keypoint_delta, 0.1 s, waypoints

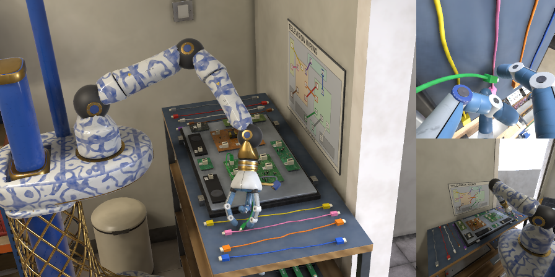R 37 1038 1348, -13 81 -58, -35 -58 -73, 36, tips 0 28 102, 22 12 146, -21 12 147. Base. Camera 1053, -3 49 87, 100 6 0

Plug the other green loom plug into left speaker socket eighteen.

R500492500502503503499498497t500500500i500500500m500501500 B500499500
